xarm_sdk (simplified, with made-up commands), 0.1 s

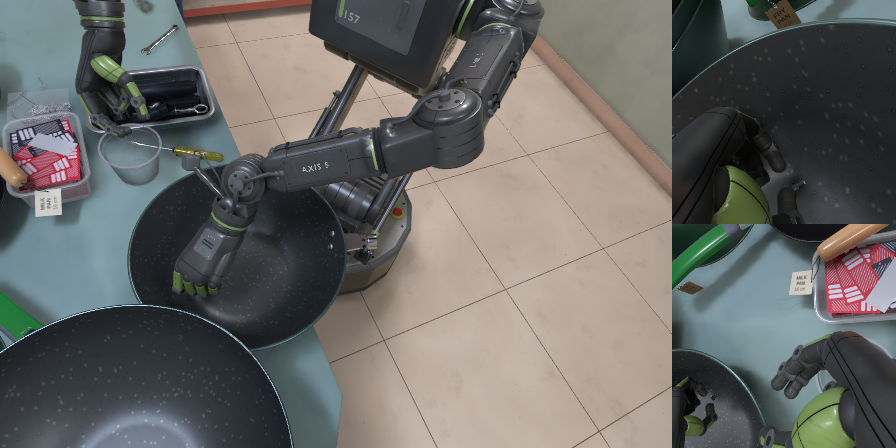R 520 -216 201, 17 83 -52, 51 -53 -68, 32, tips 15 23 124, 24 70 125, 7 70 125, -10 40 66, -22 39 59. L 619 -19 24, 0 0 -100, -100 9 0, 6, tips 17 -32 107, 18 -62 108, 6 -44 75, -10 -40 66, -22 -39 60. Camera 849 244 750, -53 -15 -83, -48 86 16
right.set_servo_cartesian([519.6, -215.6, 201.1, -127.8, -31.0, 10.4])
right.set_gripper_position(284)
right.move_thumb(14.6, 23.2, 124.5)
right.move_index(23.5, 70.2, 125.1)
right.move_middle(6.8, 70.4, 124.8)
right.move_ring(-9.8, 40.0, 65.8)
right.move_little(-21.5, 39.3, 59.5)
left.set_servo_cartesian([618.7, -19.0, 24.4, -179.9, 0.1, -95.3])
left.set_gripper_position(53)
left.move_thumb(17.4, -31.8, 106.8)
left.move_index(18.3, -61.8, 108.0)
left.move_middle(6.0, -43.7, 74.6)
left.move_ring(-10.3, -40.2, 66.5)
left.move_little(-21.7, -38.7, 59.6)

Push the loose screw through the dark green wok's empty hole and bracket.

right.set_servo_cartesian([522.6, -211.5, 205.5, -121.3, -31.0, 3.0])
right.set_gripper_position(287)
right.move_thumb(14.7, 22.7, 124.4)
right.move_index(23.5, 70.5, 125.2)
right.move_middle(6.8, 70.8, 124.9)
right.move_ring(-9.9, 40.0, 65.6)
right.move_little(-20.9, 39.3, 58.8)
left.set_servo_cartesian([618.8, -18.9, 24.5, -179.9, 0.2, -95.3])
left.move_thumb(17.7, -31.9, 106.9)
left.move_index(18.2, -62.0, 108.1)
left.move_middle(5.9, -44.1, 74.2)
left.move_ring(-10.1, -40.3, 66.7)
left.move_little(-20.7, -38.9, 59.8)
